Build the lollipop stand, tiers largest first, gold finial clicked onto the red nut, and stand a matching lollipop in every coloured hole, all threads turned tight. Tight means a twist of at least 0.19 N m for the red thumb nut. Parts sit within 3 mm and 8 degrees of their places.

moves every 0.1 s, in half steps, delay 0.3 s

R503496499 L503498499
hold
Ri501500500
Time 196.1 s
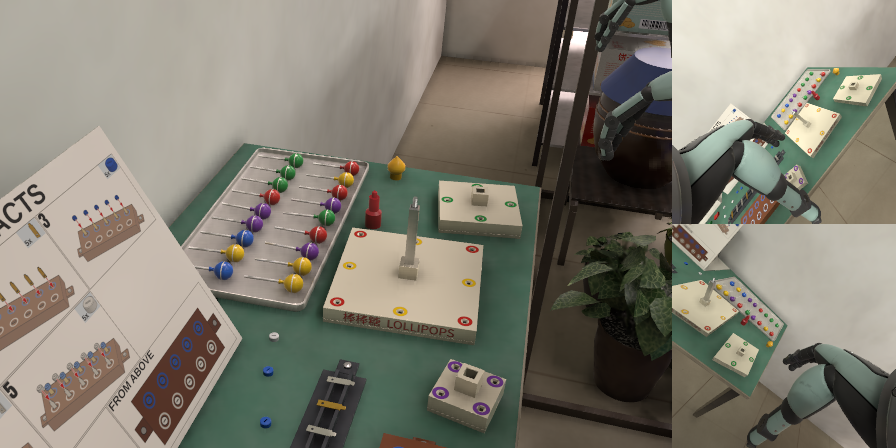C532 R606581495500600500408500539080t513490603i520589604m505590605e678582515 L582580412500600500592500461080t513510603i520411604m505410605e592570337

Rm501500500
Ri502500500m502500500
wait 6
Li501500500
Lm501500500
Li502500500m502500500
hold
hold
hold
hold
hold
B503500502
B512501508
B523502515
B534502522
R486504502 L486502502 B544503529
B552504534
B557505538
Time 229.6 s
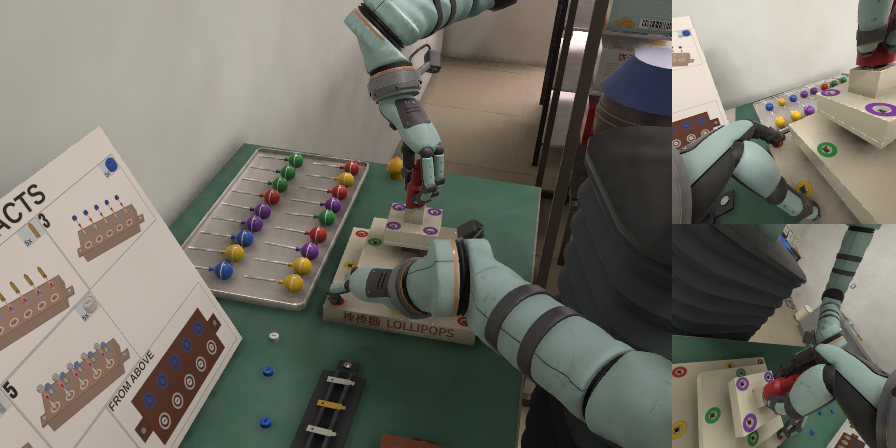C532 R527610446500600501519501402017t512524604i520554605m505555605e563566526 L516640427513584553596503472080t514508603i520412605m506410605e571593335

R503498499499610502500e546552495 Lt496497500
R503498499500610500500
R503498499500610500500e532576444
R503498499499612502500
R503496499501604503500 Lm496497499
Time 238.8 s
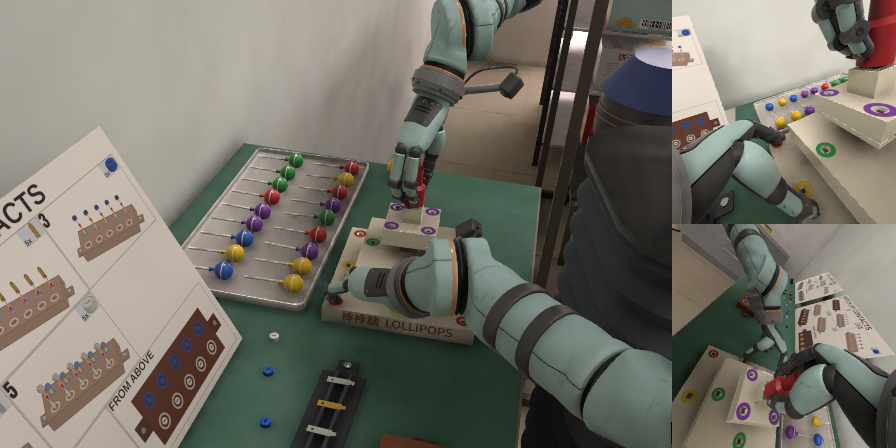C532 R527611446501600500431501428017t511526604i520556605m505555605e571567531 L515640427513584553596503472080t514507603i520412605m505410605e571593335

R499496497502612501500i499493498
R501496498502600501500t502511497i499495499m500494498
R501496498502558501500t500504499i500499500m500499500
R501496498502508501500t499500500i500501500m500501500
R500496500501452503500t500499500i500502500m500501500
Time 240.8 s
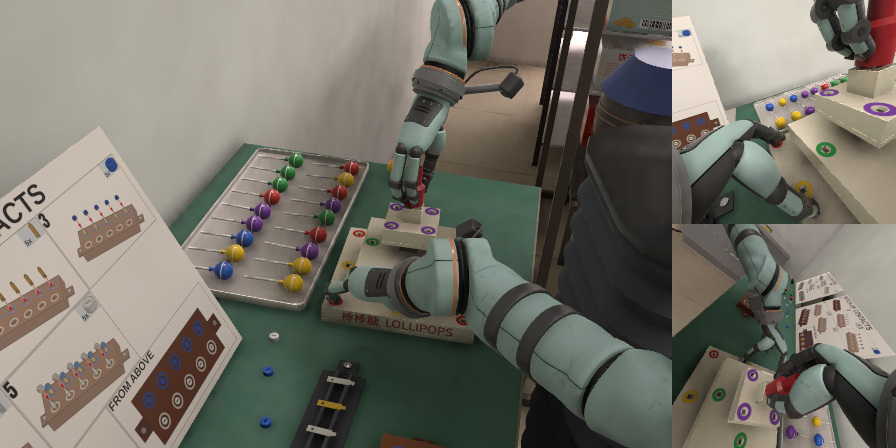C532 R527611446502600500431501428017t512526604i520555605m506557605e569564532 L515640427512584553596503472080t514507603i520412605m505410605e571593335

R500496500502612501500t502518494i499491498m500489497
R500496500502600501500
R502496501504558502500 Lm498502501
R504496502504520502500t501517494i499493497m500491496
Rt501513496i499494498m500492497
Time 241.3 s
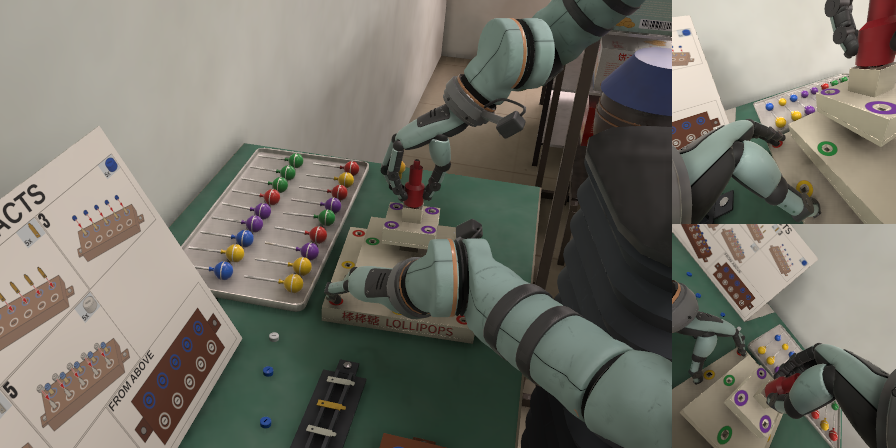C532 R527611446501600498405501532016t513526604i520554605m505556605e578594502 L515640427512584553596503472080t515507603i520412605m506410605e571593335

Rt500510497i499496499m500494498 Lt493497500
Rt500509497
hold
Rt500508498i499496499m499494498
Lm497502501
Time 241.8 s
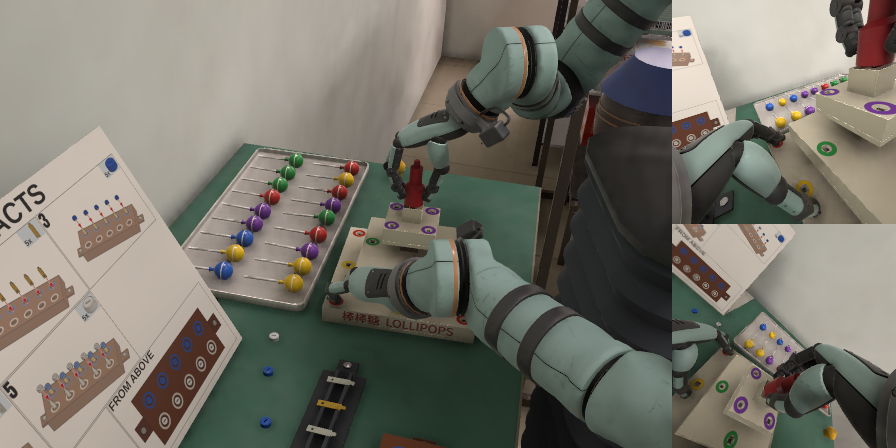C532 R527611446500600500408500540017t513526604i520555605m506556606e581596497 L515640427512584553596504472080t515507603i520412605m506410605e571593335

Rt500509498
Rt500509497
hold
Lt492497500
Lm497503500
Rt500511496i499495498m500493497
Rt500513496i499494498
Rt500514496i499494498m500492497 Lm497502500
Rt500516495i499493498m500491497
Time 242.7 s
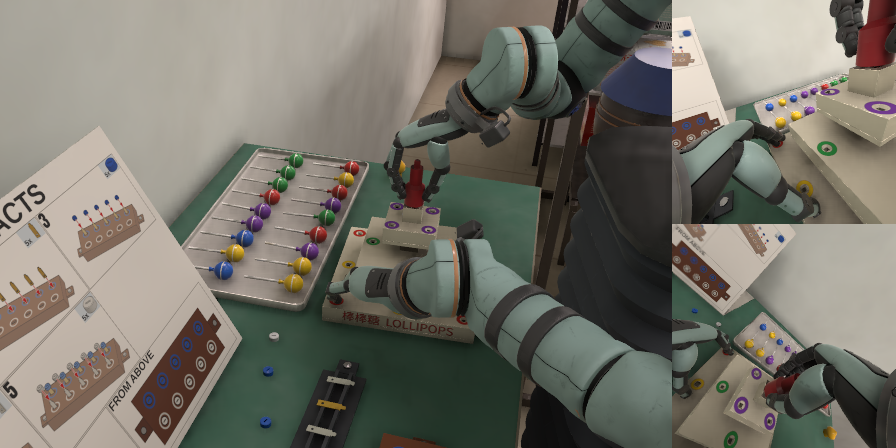C532 R527611446500600500408500540017t513526604i520555605m505556606e581596497 L516640427512584553596504472080t515507603i520412605m506410606e571593335

Rt500508498i500497499m500496499
R502496501500496500500t500499500i500501500m499500500
R500496500500468500500m500501500
R500496500500426500500t500498500i499501500m500501500
R501498503500398500500t500498500i500502500m500502500
R500498504499390497500t499497500i500503500m500503500
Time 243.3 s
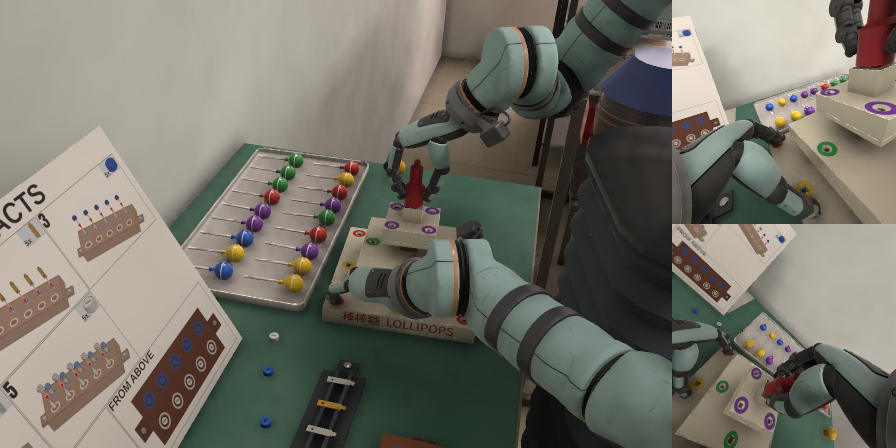C532 R527611446500600500406500535019t513525604i520556605m505557606e578593503 L516640427512584553596504472080t515507603i520412605m505411605e571593335

R502496501499390497500t499497500i500503500m500503500
R503496499498388499500t499499500i500501500m500499499 Lm498502501
R503496499498388499500t500503500i500496500m500494499
R500494500498390499500t500504500i500496500
R496494500496422498500i500496500m500501500
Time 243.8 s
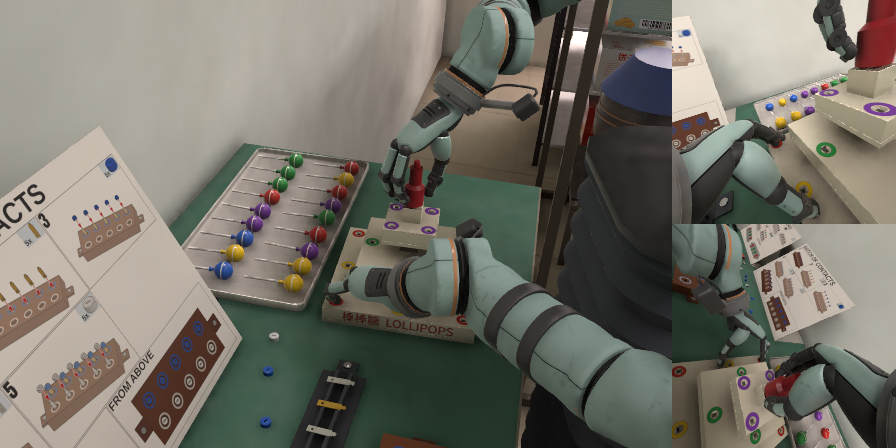C532 R527611446500600501412501453025t513521604i520559605m505560606e569571527 L515640427512584553596503472080t514507603i520412605m505411605e571593335

Ri500501500m500499499
R501496498500524500500t500509497i499498499m500496498
R503498499502574501500t501516495i499494498m500492497e527542499 Lm499502501
R503498497500600500500t501513496i499495499
R501496498500610500500t502513496i499494499m499492498
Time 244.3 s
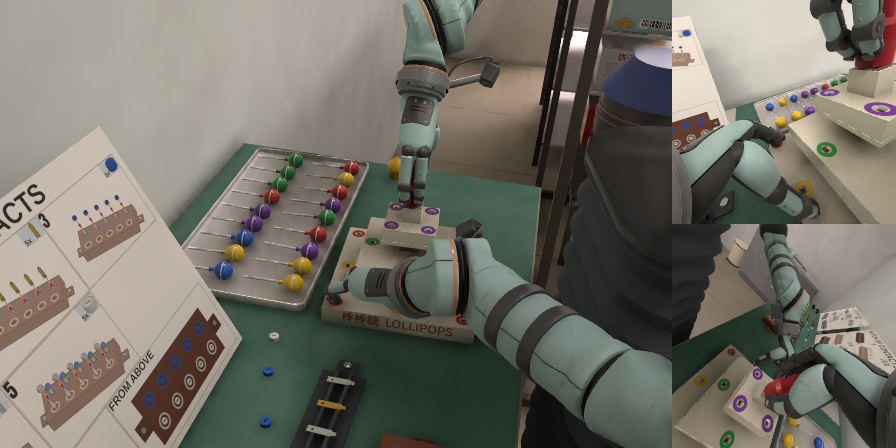C532 R527611446501600500470500405020t513524605i520556605m505558605e563555533 L515640427512584553596504472080t514507603i520412605m505410605e571593335

R501496498499612502500t502515495i499493498m499491497 Lm499502500
R499496497501612503500m499490497
R500496500502610501500t502517494i499491497m500489496
R500496500502610501500t501516494i499492498m500490497
R502496501504578502500t500508498i500496499m500495499
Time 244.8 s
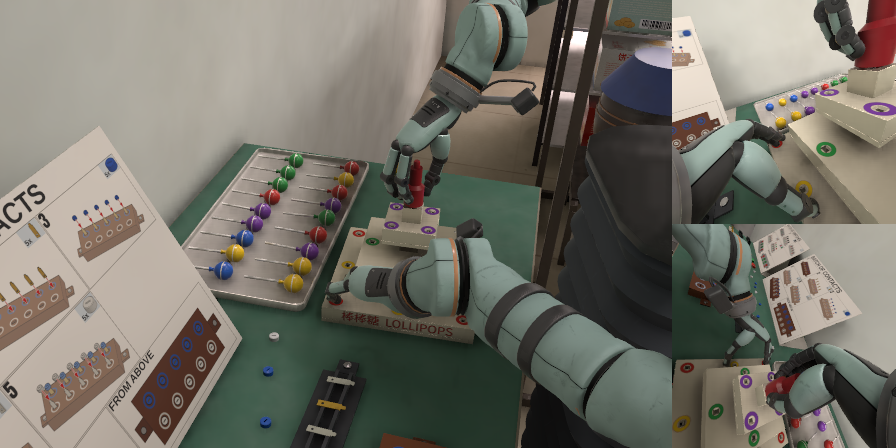C532 R527611446501600499404501474016t513527604i520555605m505557605e569576522 L515640427512584553596504472080t514507603i520412605m505410605e571593335

R502496501504532502500t499500500i500501500m500501500
R502496501502478501500t499499500m500501500
R502498501500426500500t499499500i499502500m500502500
R501498503500398500500t500498500i500502500m500502500
R501496503500390500500t500497500i500503500m500503500
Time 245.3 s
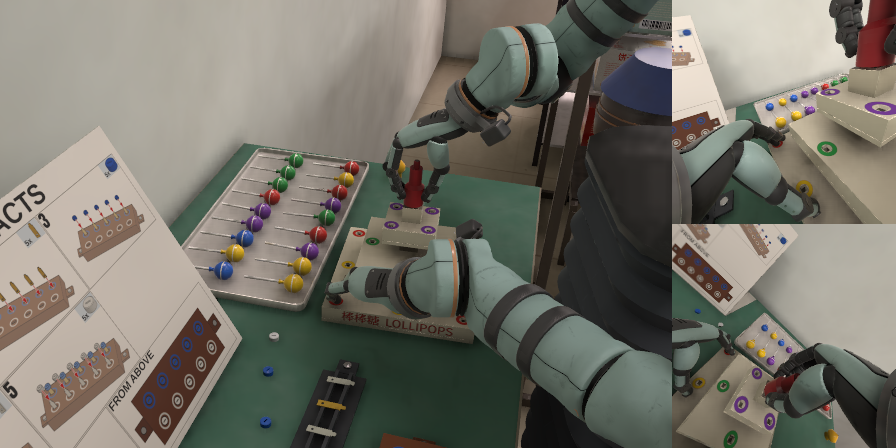C532 R527611446500600499408500539018t514525604i520555605m505557605e576593501 L515640427512584553596503472080t515507603i520412605m506410605e571593335

R502496501499388497500 Lm498503501
R503496499499388497500t499499500i500501500m500499500
R503496499498388499500t499503500i500496500m500495500
R500496500498390499500i500496500
R496494498497422501500i500496500m500500499
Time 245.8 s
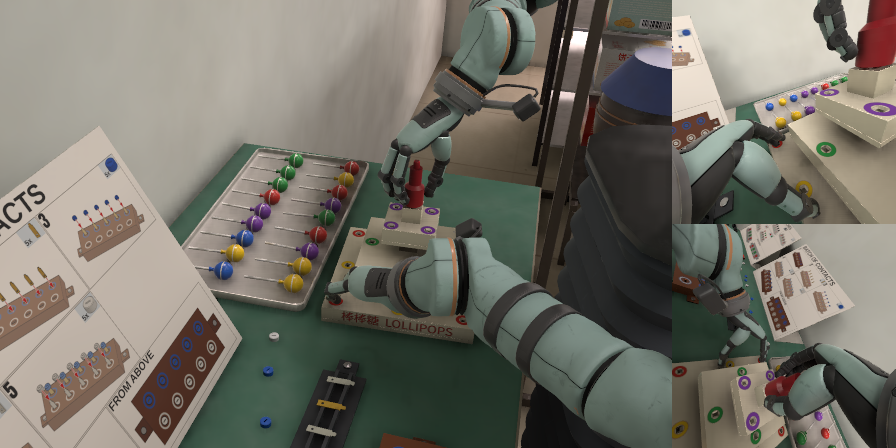C532 R527611446501600501412501453025t514522604i520559605m505560605e567567528 L515640427512584553596503472080t514507603i520412605m505410605e571593335

Ri500501500m500498499
R500496500499524497500t500508498i500498500m500496499
R503498499501572498500t501516495i499495499m500492498
R503498497500600500500t501519493i499492497m500490496
R501498498499610502500t502517494
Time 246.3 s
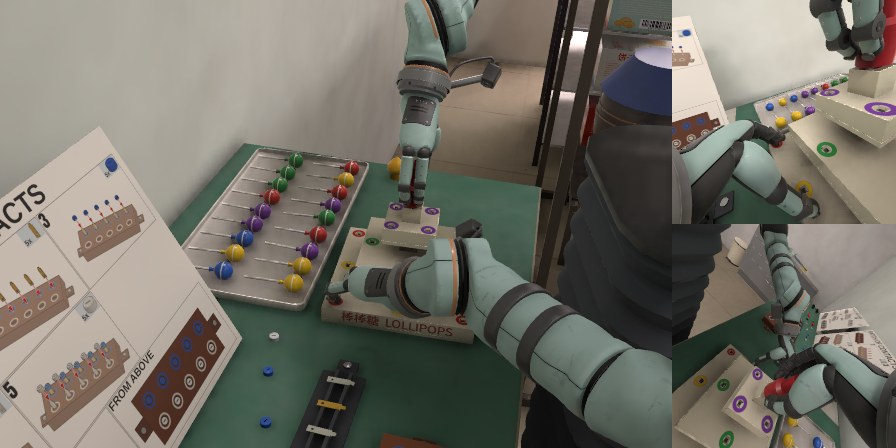C532 R527611446500600500470500405020t514523605i520556605m505558605e561551533 L515640427512584553596503472080t514507603i520412605m505410605e571593335

R499496497501610503500t502517494i499492498m499488496 Lm499503500
R500496500502610501500
R500496500502610501500
R500496500502610501500e536616376
R502496501502580501500
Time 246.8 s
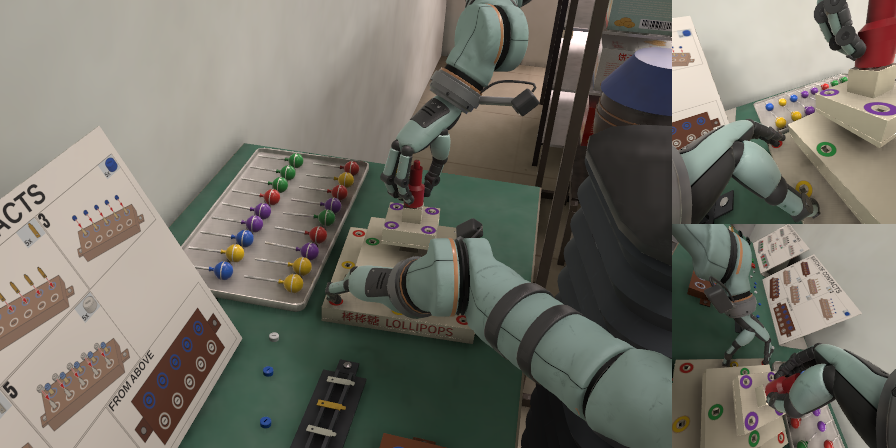C532 R527611446501600500404501473016t514527604i520554605m506556605e567573523 L516640427512584553596504472080t514507603i520412605m505410605e571593335

R503496499504534502500t499515495i499494498m500491497
Rt499514495m500492497 Lm498502501
R503496503t499512496i499495498
R503496503500500500500t499511496m500492497
Ri499496499
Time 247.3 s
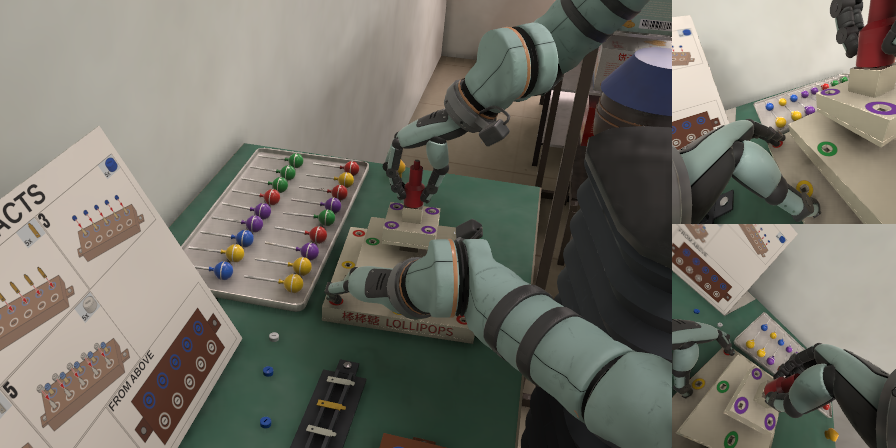C532 R527611446500600499408500540016t515526604i520554605m505556605e573591503 L515640427512584553596503473080t515507603i520412605m506411605e571593335

R502496501t499513496i499495499m499492497 Lt492497500
Rt499516495i499494498m499491496
Ri499493498m499490496
hold
Lm497502500
Rt499515495i499494499m500491497
hold
Rt498513496i499495499m500492497
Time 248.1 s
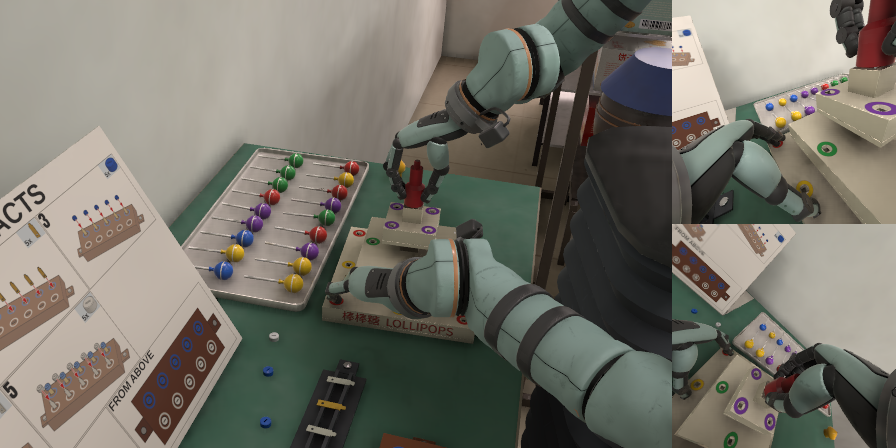C532 R527611446500600500408500540016t514526604i520554605m505555605e574591503 L515640427512584553596504472080t515507603i520412605m506410605e571593335

Rt498512496
Rt498511496i500496498m499493497
Rt498510497 Lt491497500
Rt498507498i500498499m500495498
R502496501500498500500t499503499i499499500m500498499
R501496503500488500500t500499500i499500501m500501500
R501496503501450498500t500499500i500501500m500501500
R502498501501412498500t500499500i500502500m500502500 Lm498501501
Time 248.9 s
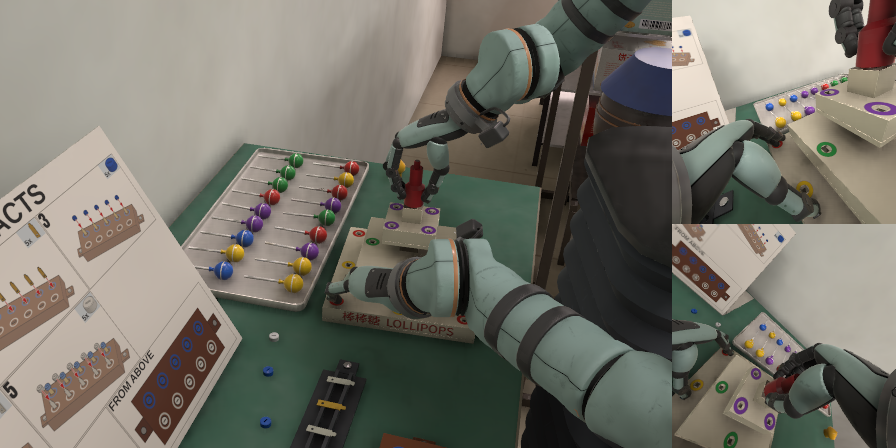C532 R527611446499600500408500540017t514525604i520555605m505556605e573590503 L515640427512584553596504472080t515508603i520412605m505411605e571593335

R501498503499394497500t499498500i500502500m500503500
R501496503498388499500t499495500i500504500m500504500e489396594
R502496501498386499500t498495500i500504500m500502500
R503496499499388497500t498503500i500497500m500497500
R501496498498390499500m500495500
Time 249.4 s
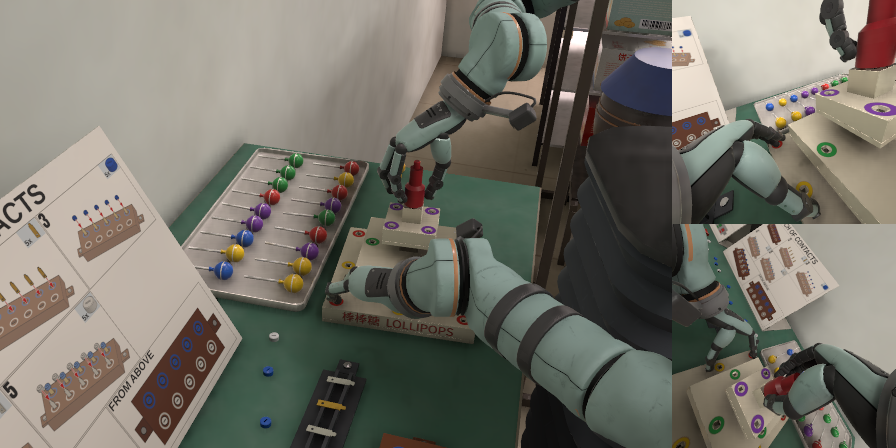C532 R527611446501600500403501475023t515522604i520558605m505559605e566573522 L515640427512584553596504473080t514507603i520412605m505411605e571593335

R498494499498400499500i500495500m500495500 Lm499501500
R496492498497438501500i500499499m500499499 Lt493498499
R498494499497484501500t501507498i499497499m500497498
R503498499498538499500t501515495i499494498m500495497 Lt493497500
R503498499501580498500t501518493i499492497m500492497
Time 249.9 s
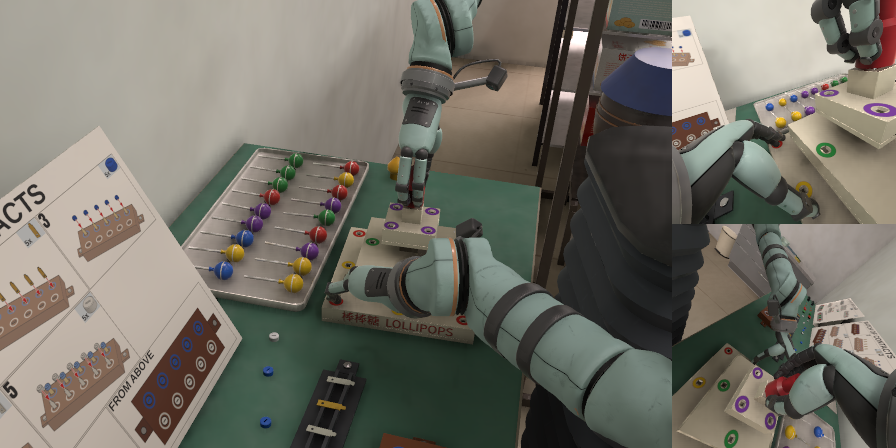C532 R527611446500600501466501406020t513524605i520556606m505557606e561549533 L515640427512584553596503472080t514507603i520412605m505411605e571593335

R501496498501600498500t502516494
R499496497499610502500t502516494i499491497m500490497
R499496497501612503500i499491498
R501496498501610503500m499491497
R500496500502610501500i498492498 Lt494498500
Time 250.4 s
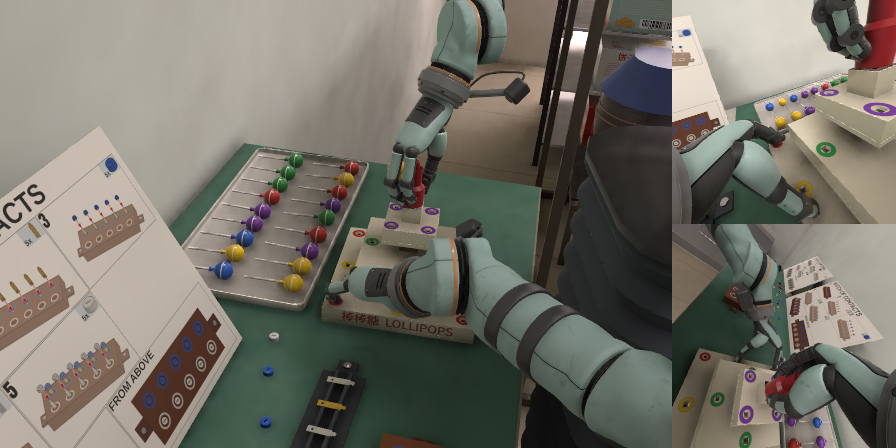C532 R527611446502600500421502439016t513527603i520555604m505556604e564556532 L515640427512584553596503472080t514507603i520412605m505410605e571593335

R500496500502608501500t501514495i498493498m499493497
R500494500504570502500t500506498i499497499m500497499
R502496501502520501500t499500500i501500500m501501500
R502496501502466501500t500499500i501501500m501502500
R502496501500422500500t500499500i500502500m500502500
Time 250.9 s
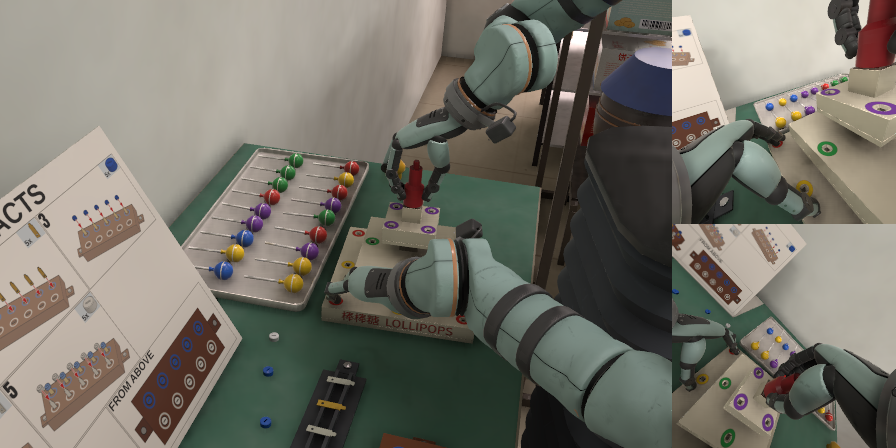C532 R527611446501600499406501535016t513526604i520555605m505556604e567582511 L515640427512584553596503472080t515507603i520412605m506410605e571593335

R501498503500398500500t500499500i500502500m500502500 Lm498502501
R502496501498390499500t499498500i500503500m500503500 Lt493498500
R503496499498388499500m500501500
R503496499498388499500t499500500i499500500e491406553
R501496498498390499500t500503501i499496501m500496501
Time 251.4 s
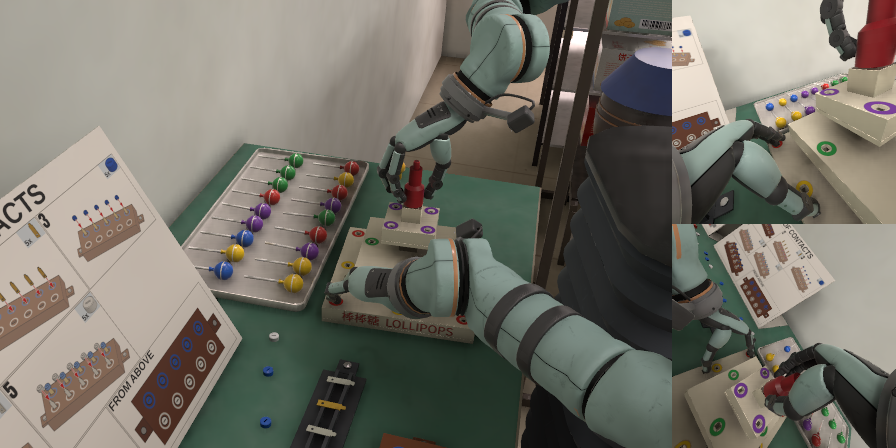C532 R527611446501600501402501481022t514523604i521558605m506559605e564571521 L515640427512584553596504472080t515507603i520412605m505410605e571593335

R500496500498396499500 Lm499502500
R498494499496424500500t500501500i500498500m500501500
R496492498t500504499i500499499m500499499
R501494498498516499500t500508497i499497498m500497498e512522503 Lt493498499
R503498499501564498500t500511496i499496498m499495498e532562508
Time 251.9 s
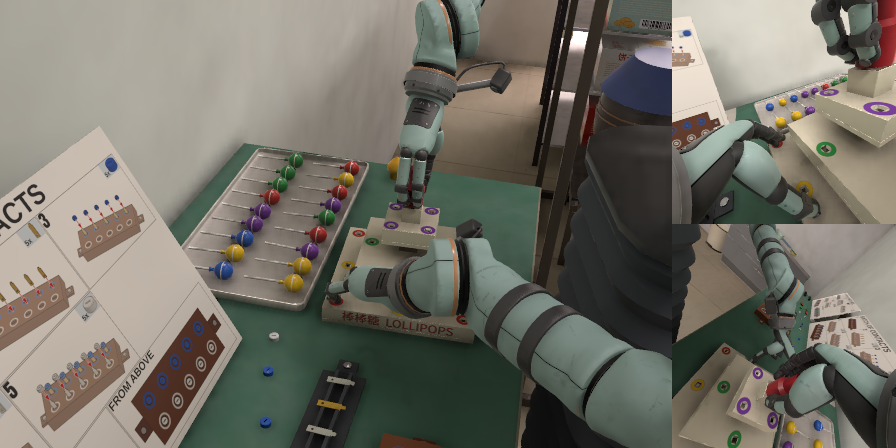C532 R527611446500600501463501407020t513524605i520556606m506558606e560547533 L515640427512584553596504473080t515507603i520412605m505411605e571593335

R503498499502596501500t501510497 Lt493497500
R501496498501608503500t502510497i499495499m500495499
R499496497499612502500t502511496i499494498m500494498
R498494499499612502500t502514496i499493499m500493498
R498494499501610503500t502516495i499492498m500492498
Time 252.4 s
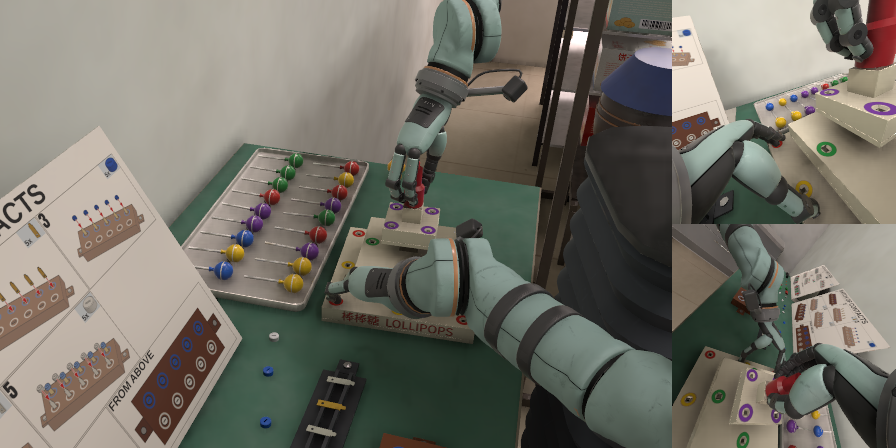C532 R527611446501600501426502433017t513527604i520556604m505557604e563555533 L515640427512584553596503473080t514507603i520412605m505410605e571593335

R498496499504610502500
R500494500502588501500t501518493i499490497m499491497
R500494500501542503500
hold
R502494501502502501500t500513496i499494499m500494498 Lm498502501
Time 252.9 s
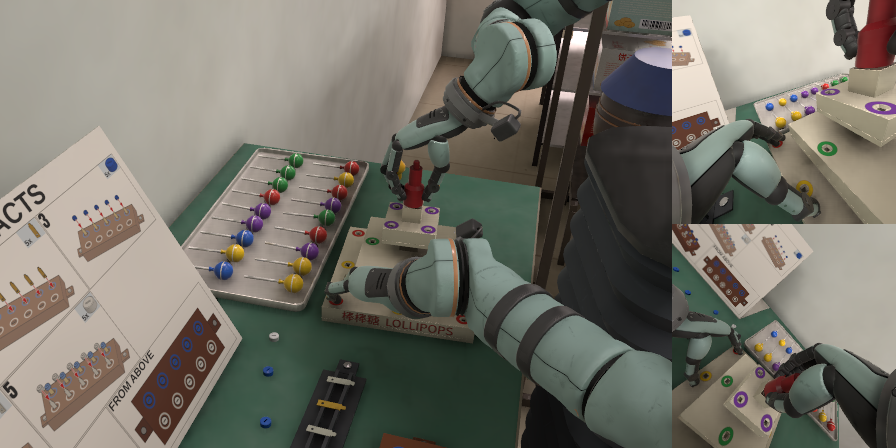C532 R527611446501600499404501530016t514526604i520555605m506556605e566580513 L515640427512584553596503473080t515507603i520412605m506410605e571593335

Rt500514496
Rt500515495i498493498
Rt500512496i499494498m500495498
Lm497502500
hold
Rt499508498i499496499m500496499
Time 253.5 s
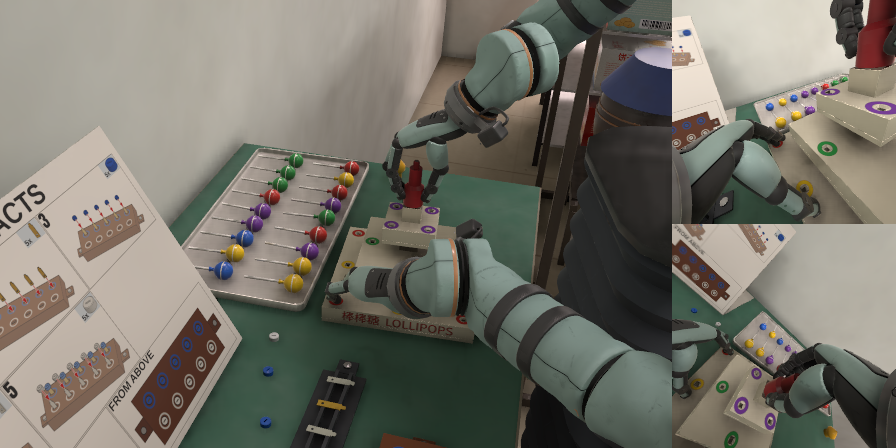C532 R527611446500600500408500540016t514526604i520554605m505556605e569586506 L515640427512584553596504473080t515507603i520412605m506410605e572593335

Rt499509498
Rt500511497i499495499m500495498
Rt500512496i499494498
hold
Rt500511496
hold
Rt500513496m500494498
Rt500515495i499493498m499493497
Rt500517495i499492498 Lt492497500m498501501
Rt500513496i499494498m500494498
R502496501500498500500t500504499i499498500m500498500
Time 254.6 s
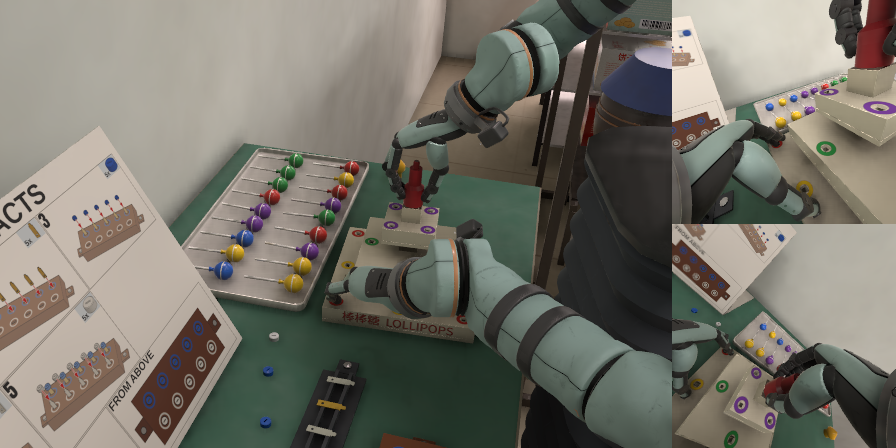C532 R527611446500600500408500540017t514526604i520554605m506556605e569586506 L515640427512584553596504472080t515507603i520412605m505410605e572593335

R502496501500490500500t500499500i500501500m501501500
R502496501500454500500t500498500i500501500m500501500
R501498503500416500500t500498500i500502500m500502500
R501498503498396499500t499498500i500502500m500502500
R502496501499390497500t499497500i500503500m500503500
R503496499498390499500i500503500m500501500e497408569 Lm499502500
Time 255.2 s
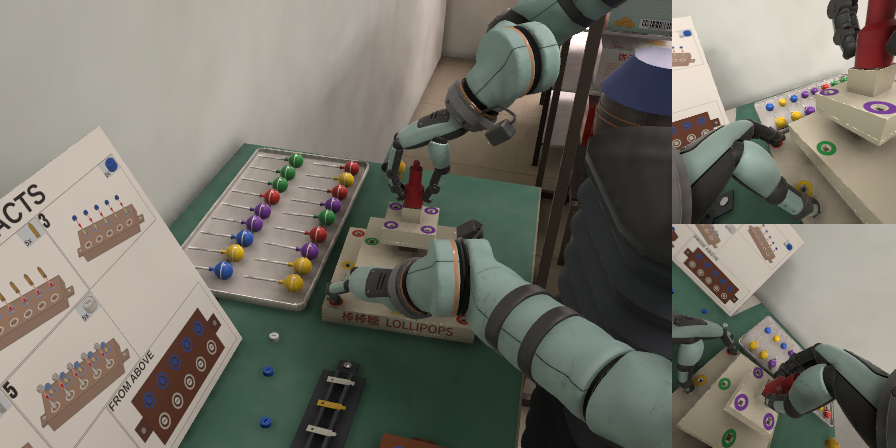C532 R527611446500600500403500525020t514524604i520556605m506557605e566581512 L516640427512584553596504472080t515507603i520412605m505410606e572593335

R503496499498390499500t499502500i500497500m500498500
R501496498499392497500t499504500i500495500m500495500
R498496499496400498500i500495500m499500500 Lm499502500
R498494499496434500500t500503499i499500499m500499499
R498494499t501509497i499498499m500496498
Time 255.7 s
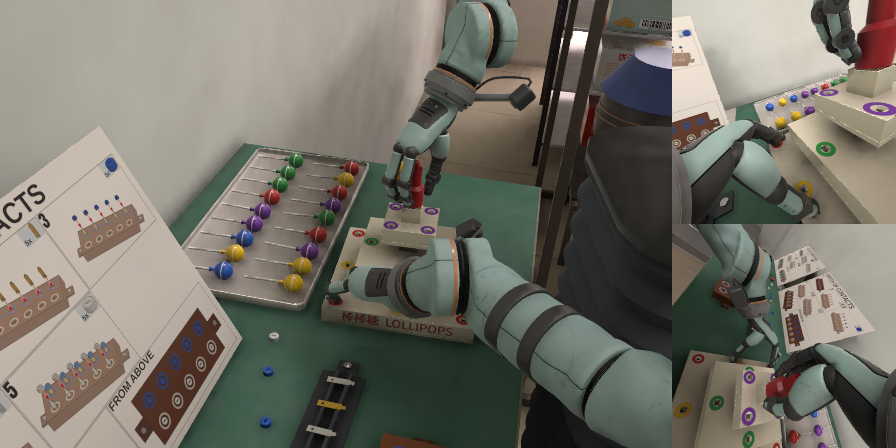C532 R527611446500600502428501430025t513521605i520559605m506559605e563555532 L515640427512584553596503472080t514507603i520412605m505410605e571593335

R501496498501528498500t501517494i499494498m500492497e515530505
R503498497501574498500t501518494i499492498m500492498
R503498499500600500500t501515495i499494498m500494498
R501496498500610500500t502516495i499493498m499492498
R499496497499612502500m499492497
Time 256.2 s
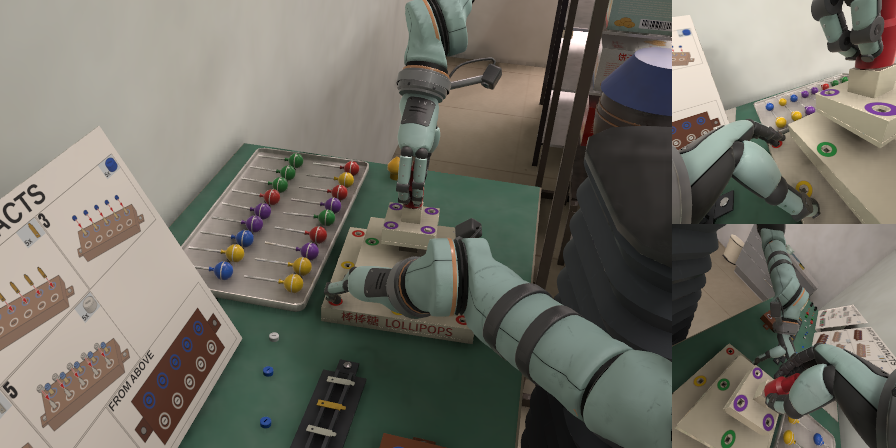C532 R527611446500600501461501408017t513526604i520555605m505557604e560547533 L515640427512584553596503472080t514507603i520412605m505410605e571593335

R498496499501612503500t502517494i499491498m499490497
R500496500502612501500
R500496500502610501500t501516494m500491497e526610389 Lm499502501
R500496500501578503500t500508498i499496499m500496499
Rt499500500i500501500m500501500
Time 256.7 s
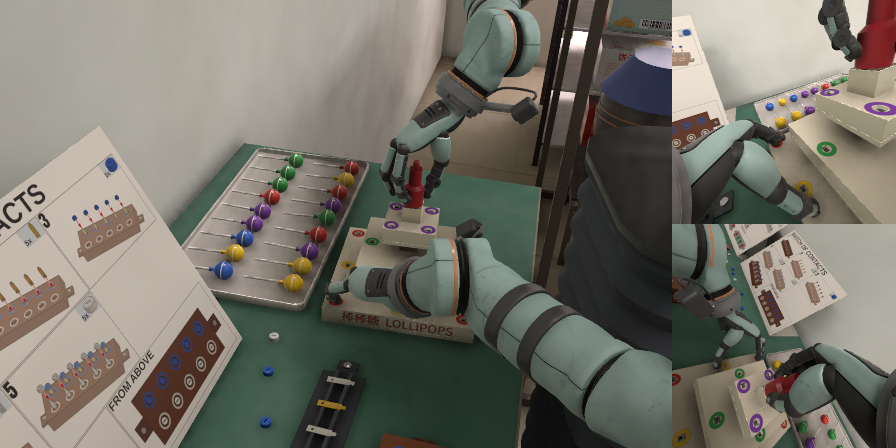C532 R527611446501600499400501494016t514527604i520555605m505556604e564574519 L515640427512584553596503473080t515507603i520412605m505410605e571593335

R502496501502478501500t500499500i500502500m500502500
R502498501503430499500i500502500m500502500
R501498503500402500500t500499500i500502500m500502500
R501496503498392499500t499497500i500503500m500503500e490398594
R502496501498388499500m500501500
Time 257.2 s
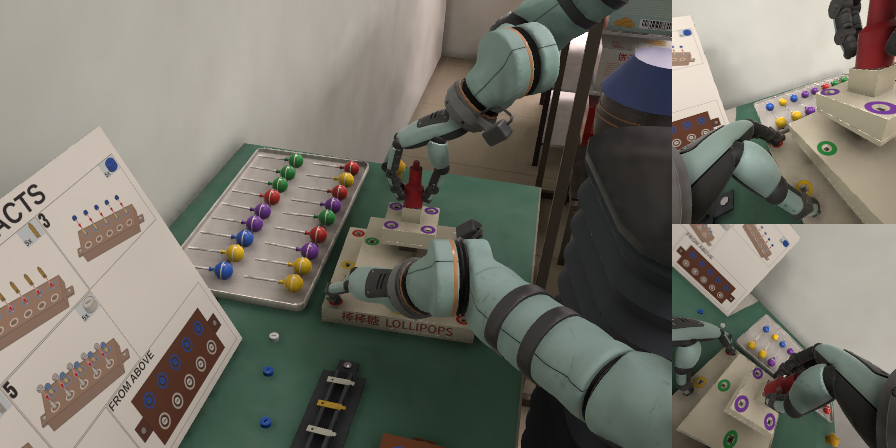C532 R527611446500600499405500531019t514525604i521556605m505557605e567582510 L515640427512584553596503473080t515507603i520412605m506410605e571593335

R503496499498388499500t499496500
R501496498498390499500t499503500i499495500m500496500
R501494498498394499500
R498492499496416500500i500495500m500501500 Lm498502501
R496492498496460500500t500502499i500500499m500499499
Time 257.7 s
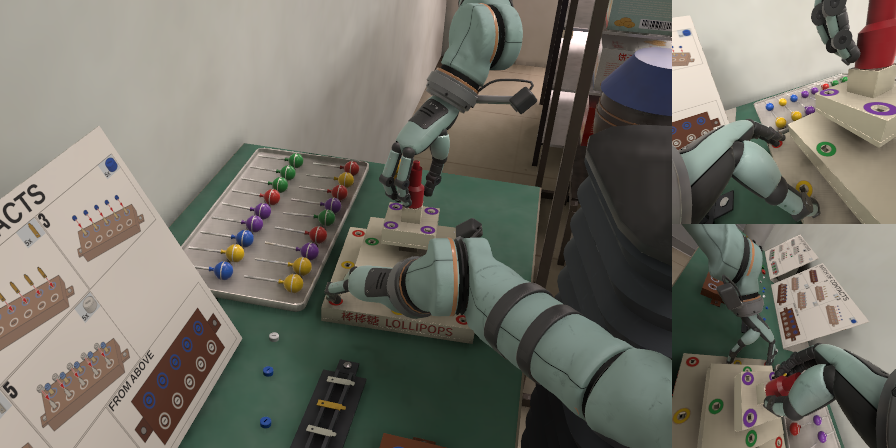C532 R527612446501600501422501437025t514521604i521560605m505560605e563557532 L515640427512584553596503473080t514507603i520412605m505410605e571593335

R499496497498506499500t500509497i499497498m500496498e504508502 Lm498502500
R503498499501556498500t500517494i499494498m500492497e527554508 Lt493498500
R503498499500590500500t501517494i499493498m500493498
R501496498501606503500t502515495
R499496497501610503500t502515495i499493498m500492498
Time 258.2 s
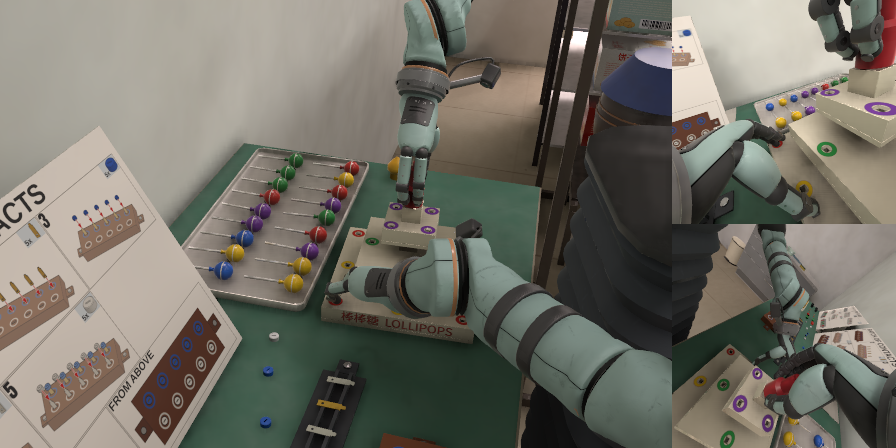C532 R527611446501600500465501406019t514524604i520555604m505557604e559545533 L515640427512584553596504473080t514507603i520412605m505410606e571593335

R498496499499610502500
R498496499501610503500t502517494i499492498m500491497 Lt493498499
R500496500502612501500t501516494
R500494500502596501500m500492497 Lt493498500
R500494500502552501500t500517494
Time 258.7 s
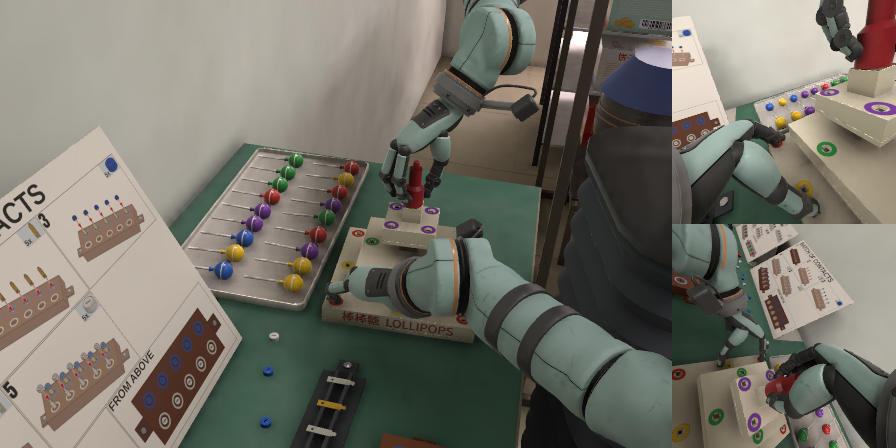C532 R527611446501600499403501475016t514526604i520555604m505556604e564567526 L516640427512584553596503473080t515507603i520412605m505410605e571593335

hold
R502494501501502503500t501514496i499494499m499493498
Rt501513496m499494498
Rt501515495m499493497
R502496501t501516494i498493498m500492497
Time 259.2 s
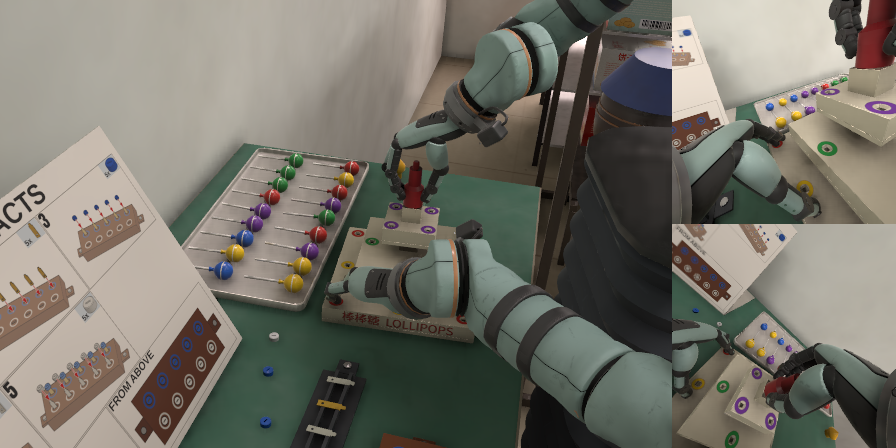C532 R527611446501600499408501540016t514526604i520554605m506556604e568586506 L515640427512584553596504472080t515507603i520412605m505410605e571593335

Rt501515495m500493497
Rt501514495i499494498 Lm498502501
Lt492498499
hold
Rt501515495i499493498
hold
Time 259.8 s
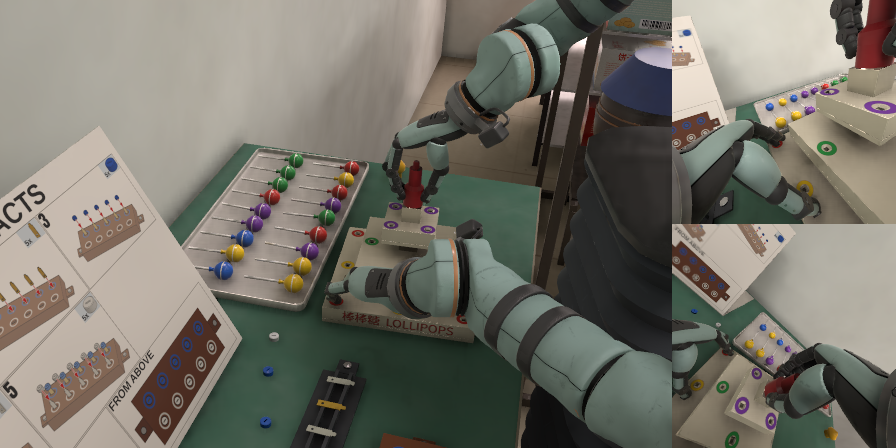C532 R527611446499600499408500540016t514526604i520554605m505556604e568586506 L515640427512584553596504473080t515507603i520412605m505410605e572593335

Rt501516495i498493498m500492497 Lt493498500
hold
hold
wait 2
Rt500514495i499494498m499493497
R501496503501498498500t500507498i500497499m500497499
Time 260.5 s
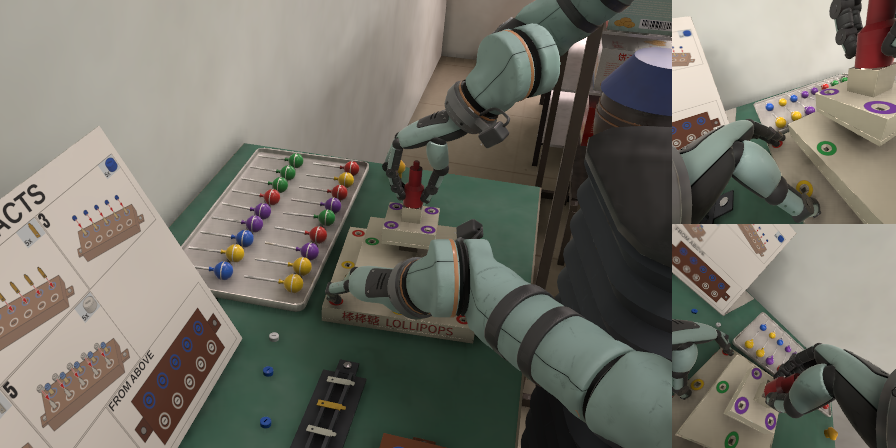C532 R527611446500600499408500540016t514526604i520554605m506556604e568586506 L515640427512584553596504472080t515507603i520412605m505410605e572593335

R499496502501490498500t500499500i500501500m501500500
R499496502500454500500m500501500
R501496503500416500500t500499500i500502500m500502500
R501498503500396500500t499499500i500502500m500502500
R501496503498390499500t499497500i500503500m500504500e496402588
R502496501498388499500t499497500i500503500m500502500
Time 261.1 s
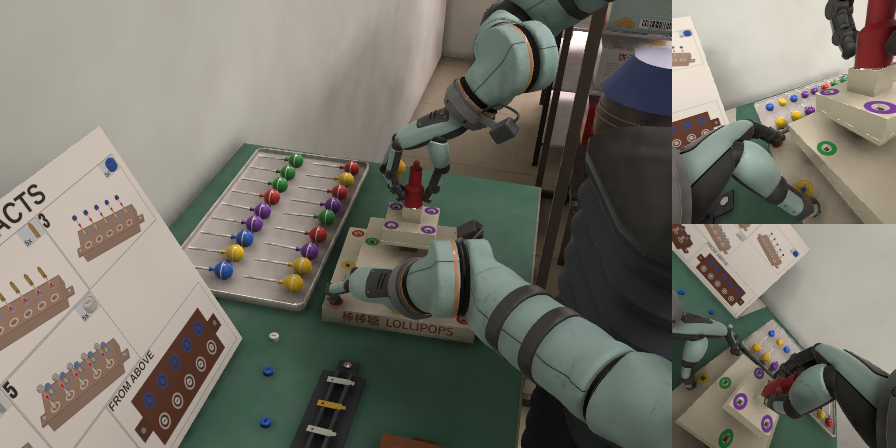C532 R527611446500600500400500507020t515524604i520556605m506557605e564575517 L515640427512584553596504472080t515507603i520412605m505410605e572593335

R503496499498388499500t498502500i500499500m500498500
R501496498498392499500i500496500m500496500
R498494499498400499500m500496500
R496492500496432498500t500501500i500501500m499500500
R496492498496476500500t500506498i499499499m500498499 Lt493498500
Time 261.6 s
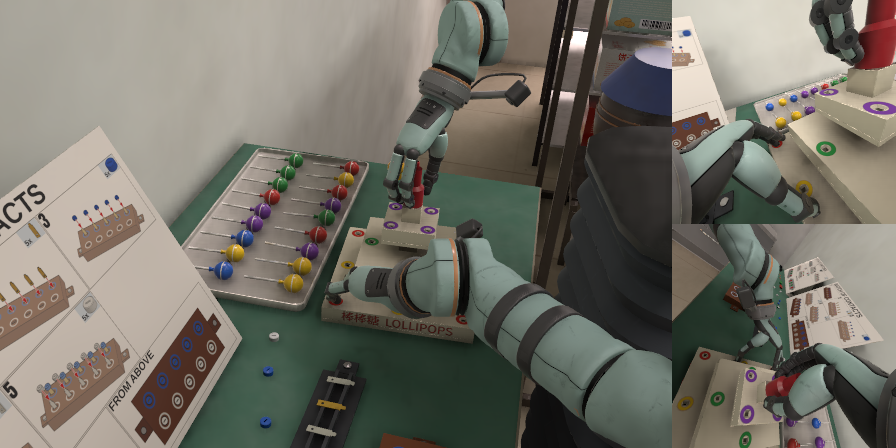C532 R527612446500600502436501423023t513522605i520558605m506559605e563555532 L515640427512584553596504472080t515507603i520412605m505410605e571593335

R503496499500528500500t501514495i499495498m500495498e517528506 Lm499503500
R504498500501574498500t501518494i499493498m500493498
R503498499500600500500t502518494i499492498m499492497
R501496498499608502500
R499496497501612503500t503516494i499491498m500491497 Lm499502500
